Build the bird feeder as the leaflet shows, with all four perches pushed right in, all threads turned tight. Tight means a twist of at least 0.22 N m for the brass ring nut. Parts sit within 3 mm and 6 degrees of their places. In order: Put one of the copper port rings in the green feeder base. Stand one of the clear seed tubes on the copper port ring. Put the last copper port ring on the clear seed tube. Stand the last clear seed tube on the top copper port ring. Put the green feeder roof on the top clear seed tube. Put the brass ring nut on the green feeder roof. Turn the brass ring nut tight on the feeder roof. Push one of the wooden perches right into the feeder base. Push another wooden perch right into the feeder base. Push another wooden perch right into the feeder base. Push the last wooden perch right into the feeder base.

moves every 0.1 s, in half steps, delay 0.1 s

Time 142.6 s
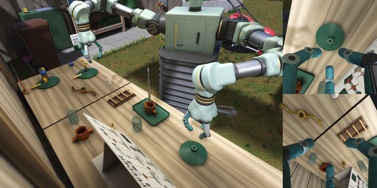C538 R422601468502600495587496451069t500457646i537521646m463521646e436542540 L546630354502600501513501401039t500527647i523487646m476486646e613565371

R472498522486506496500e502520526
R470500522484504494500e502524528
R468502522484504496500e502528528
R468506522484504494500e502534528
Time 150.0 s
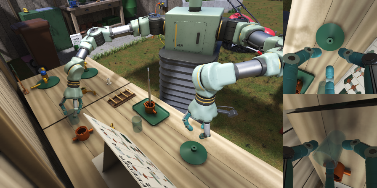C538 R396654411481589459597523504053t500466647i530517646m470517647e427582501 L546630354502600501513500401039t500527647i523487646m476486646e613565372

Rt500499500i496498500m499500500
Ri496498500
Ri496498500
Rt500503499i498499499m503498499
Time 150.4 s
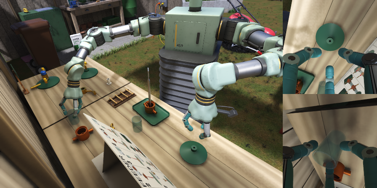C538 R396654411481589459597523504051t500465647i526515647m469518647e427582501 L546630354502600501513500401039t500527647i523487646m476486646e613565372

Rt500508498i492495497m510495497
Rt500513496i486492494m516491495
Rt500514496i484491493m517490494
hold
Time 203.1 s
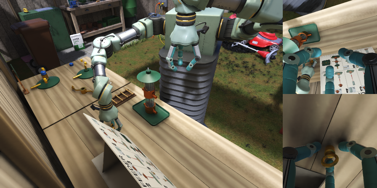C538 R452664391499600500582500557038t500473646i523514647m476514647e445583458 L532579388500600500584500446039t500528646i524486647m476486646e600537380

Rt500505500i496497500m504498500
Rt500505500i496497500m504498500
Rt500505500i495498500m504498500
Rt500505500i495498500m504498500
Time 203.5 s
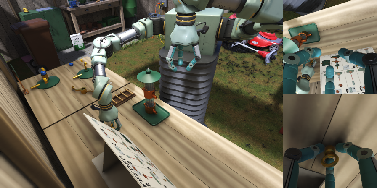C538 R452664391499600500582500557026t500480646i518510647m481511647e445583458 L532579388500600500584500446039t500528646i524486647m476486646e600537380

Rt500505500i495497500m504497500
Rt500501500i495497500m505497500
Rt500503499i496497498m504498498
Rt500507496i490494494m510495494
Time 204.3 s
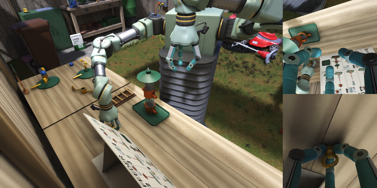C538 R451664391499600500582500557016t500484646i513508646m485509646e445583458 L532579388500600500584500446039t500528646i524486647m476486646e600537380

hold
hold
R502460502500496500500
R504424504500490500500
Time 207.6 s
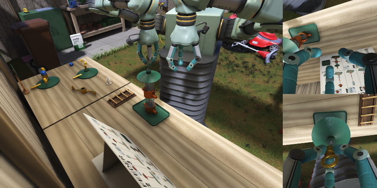C538 R502590422500600500491500600016t500484646i513508646m485508646e450533468 L532579388500600500584500446039t500528646i524486647m476486646e600537380

R500516504
R502512502
Ri487493493m514491492
hold
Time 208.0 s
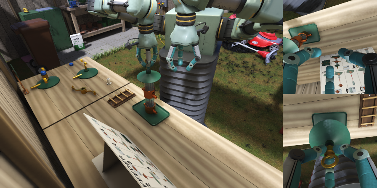C538 R501594422500600500491500600016t500484646i513507646m485508646e448535468 L532579388500600500584500446039t500528646i524486647m476486646e600537380

hold
hold
R502500502
R502502502
R502504502
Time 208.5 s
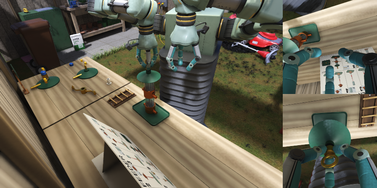C538 R501594422500600500491500600016t500484646i513508646m485508646e448535468 L532579388500600500584500446039t500528646i524486647m476486646e600537380

R502504502500506500500
R502502504500542500500t500510495i488493493m513491492
R504500504500584500500
R504500504500616500500
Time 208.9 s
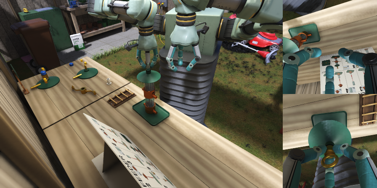C538 R501595422500600500503500600016t500484646i514507646m485508646e448536467 L532579388500600500584500446039t500528646i524486647m476486646e600537380

R502500502500628500500i487495493m512492493e498510494
R502500502500630500500
R502500502500632500500
R502500502500632500500
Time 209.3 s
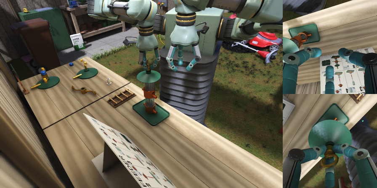C538 R501595422500600500569500572016t500484646i514507646m486508646e448537467 L532579388500600500584500446039t500528646i524486647m476486646e600537380

R502498502500632500500
R502498502500632500500
R502500502500632500500
R502500502500632500500
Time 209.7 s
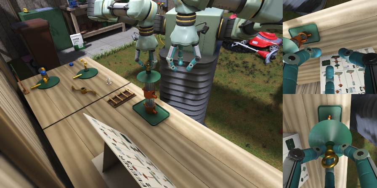C538 R501595422500600500600500504016t500484646i514507646m485508646e447540466 L532579388500600500584500446039t500528646i524486647m476486646e600537380

R502500502500632500500
R502500502500632500500
R502498502500626500500e498512494
R502498502500590500500
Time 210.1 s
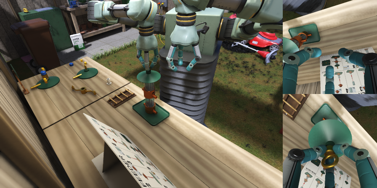C538 R501595422500600500575500434016t500484646i514507646m485508646e447542465 L532579388500600500584500446039t500528646i524486647m476486646e600537380

hold
R502500502500518500500i487496493m511491493
hold
hold
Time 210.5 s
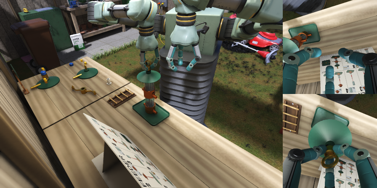C538 R501595422500600500552500414016t500484646i514507646m485508646e446543465 L532579388500600500584500446039t500528646i524486647m476486646e600537380

hold
Rt500505498i493497497m506495497
Rt500499500i500499500m501500500
Rt500498500i501501500m499501500
Rt500497500i502502500m498501500
Rt500497500i503502500m497502500
hold
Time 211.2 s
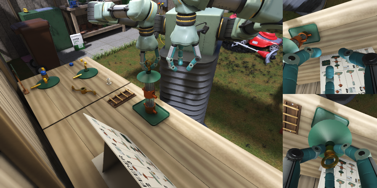C538 R501596422500600500551500414020t500482646i515508646m483509646e446543464 L532579388500600500584500446039t500528646i524486647m476486646e600537380

Rt500498500i503501500
Rt500498500i502501500
R502496502498476500500t500498500i502501500
R502496502500434500500m499501500
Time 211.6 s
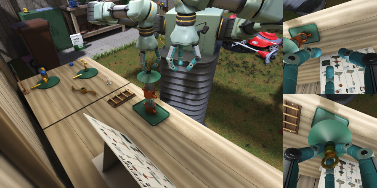C538 R501596422500600500552500414027t500479646i519510646m481511646e446543464 L532579388500600500584500446039t500528646i524486647m476486646e600537380

R502498502500394500500
R502498502500372500500i500501500
R502498502500366500500
R502496502500364500500
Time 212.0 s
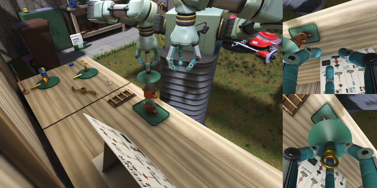C538 R501596422500600500590500457029t500478646i520511646m480511646e447542465 L532579388500600500584500446039t500528646i524486647m476486646e600537380

R502498502500364500500
R502498502500364500500
R502498502500364500500
R502498502500364500500
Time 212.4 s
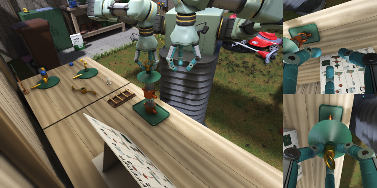C538 R501596422500600500594500534029t500478646i519511646m480511646e447539466 L532579388500600500584500446039t500528646i524486647m476486646e600537380

R502498502500364500500
R502496502500362500500
R502496502500362500500
R502498502500364500500
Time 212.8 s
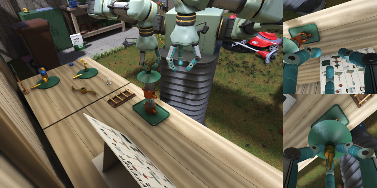C538 R501596422500600500542500591029t500478646i519511646m480511646e448537467 L532579388500600500584500446039t500528646i524486647m476486646e600537380

R502498502500364498500
R502498502500364500500
R502498502500364500500
R502498502498364500500
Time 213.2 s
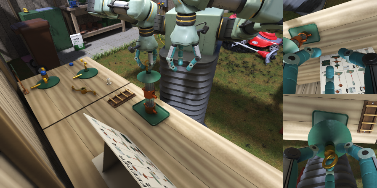C538 R501596422500600501464499593029t500478646i519511646m480511646e448536467 L532579388500600500584500446039t500528646i524486647m476486646e600537380

R502498502500362500500
R502498504500362500500
R502498504500364500500
R502496502500364500500
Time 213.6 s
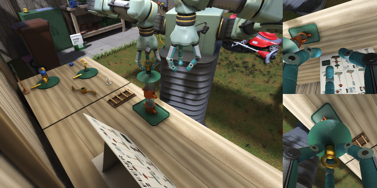C538 R501596422500600500408500540029t500478646i519511646m480511646e449534468 L532579388500600500584500446039t500528646i524486647m476486646e600537380

R500496502500364500500
R502496502500364500500
R502498502500364500500
R502498502500364500500
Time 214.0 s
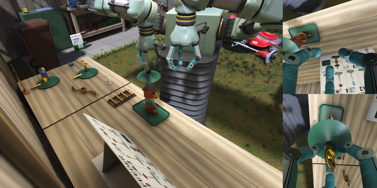C538 R501596422500600500407500463029t500478646i519511646m480511646e449533468 L532579388500600500584500446039t500528646i524486647m476486646e600537380

R502498502500362500500
R502498502500362500500
R502498502500362500500
R502498502500364500500
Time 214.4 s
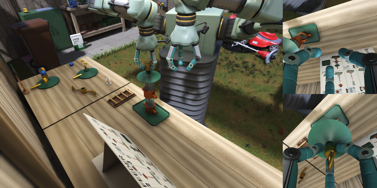C538 R501596422500600500462500408029t500478646i519511646m480511646e449532469 L532579388500600500584500446039t500528646i524486647m476486646e600537380

R502498502500388500500
R502498502500430500500
hold
hold
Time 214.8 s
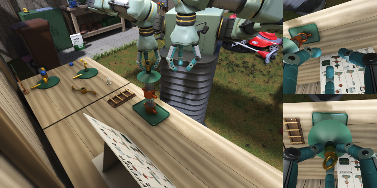C538 R501596422500600500519500402029t500478646i519511646m480511646e449532469 L532579388500600500584500446039t500528646i524486647m476486646e600537380

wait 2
R502496502
R502494502t500503500i497498500m503498500
Rt500504500m504498500
Rt500504500i497498500m504498500
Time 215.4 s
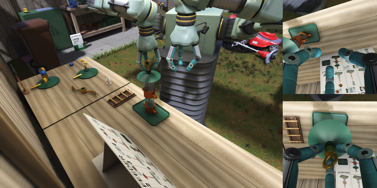C538 R501595422500600500521500402026t500479646i518511646m481511646e450532469 L532579388500600500584500446039t500528646i524486647m476486646e600537380

Rt500504500i496498500m504498500
Rt500504500i496498500m504498500
Rt500499500i496498500m499500500
Rt500502499i498498498m503498498
Rt500506497i493496496m508495496
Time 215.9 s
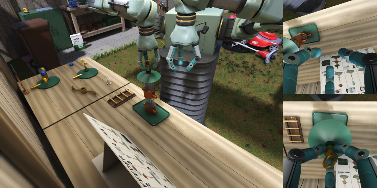C538 R501595422500600500521500402020t500482647i515509647m484509647e450531469 L532579388500600500584500446039t500528646i524486647m476486646e600537380

Rt500508497i491495495m510494495
hold
R502496502500506500500i492495496
R502496502500544500500
R502496502500586500500e504498498
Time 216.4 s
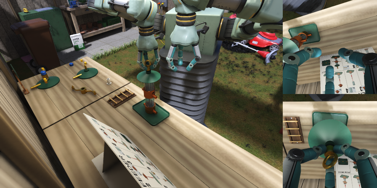C538 R501595422500600500519500402017t500484646i514508646m486509646e450531469 L532579388500600500584500446039t500528646i524486647m476486646e600537380

R502498502500618500500
R502498502500632500500
R502498502500636500500
R502498502500636500500i491498496m507491496
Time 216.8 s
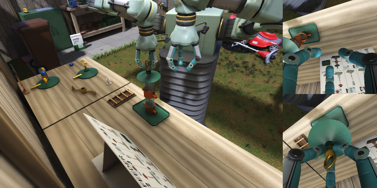C538 R501595422500600500455500411017t500484646i515506646m487510646e450531469 L532579388500600500584500446039t500528646i524486647m476486646e600537380

R502496502500636500500
R502496502500636500500 L502498502
R502498502500636500500
R502498502500636500500i490499496m506491495
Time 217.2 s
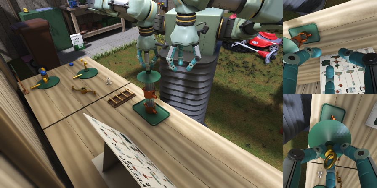C538 R501595422500600500405500469017t500484646i515507646m486510646e449532469 L532579388500600500584500446039t500528646i524486647m476486646e600537380

R502498504500636500500
R502498504500638500500
R502498504500638500500t500507497m507490496
R502498504500636500500t500508496i489497495m508489495
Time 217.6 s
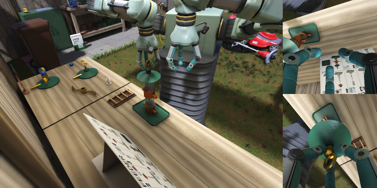C538 R501595422500600500411500546016t500484646i514508646m486509646e449534468 L532579388500600500584500446039t500528646i524486647m476486646e600537380

R502498504500636502500t500509496i488496494m509489494
R502498504502636500500t500510495i487495494m510489493
R504498502500636500500i488496494e500504496
R504498502500636500500m510489493
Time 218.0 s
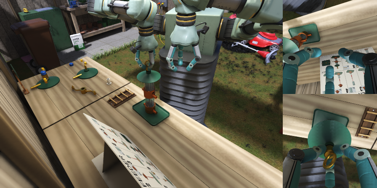C538 R501596422500600500470500595016t500484646i513508646m486509646e448535468 L532579388500600500584500446039t500528646i524486647m476486646e600537380

R504496502500636500500
R504496502500636500500t500509496i490497495m508490494
R504498502500638500500t500508496i492498496m506491495
R504498502500638500500t500509496i490497496m508490495
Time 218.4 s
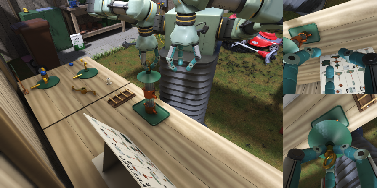C538 R501596422501600500547500588016t500484646i513508646m486509646e448536468 L532579388500600500584500446039t500528646i524486647m476486646e600537380

R504498500500636500500t500510496i489496495m510489494
R502498500500636500500t500509496i490497496m508490495
R502498500500636500500t500510495i489496495m509489494
R502498500500636500500t500509496i491497496
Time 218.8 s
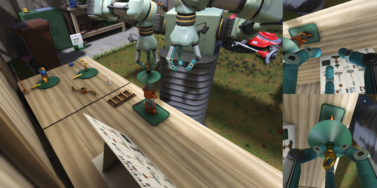C538 R501596422500600500596500528016t500484646i513508646m486508646e447538467 L532579388500600500584500446039t500528646i524486647m476486646e600537380

R502498500500636500500t500508496i492498496m507490495
R502498500500638500500t500509496i491497495m508489494
R502498500500638500500t500508496i492498496m507490495
R502498500500630500500t500509496i490497496m508490495
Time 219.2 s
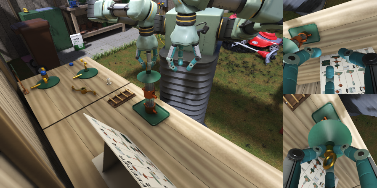C538 R501596422500600500587500452016t500484646i513508646m485508646e447541466 L532579388500600500584500446039t500528646i524486647m476486646e600537380

R500498500500592500500t500510495i489496495m510489493
R500498502500550500500t500511495m510488493
hold
hold
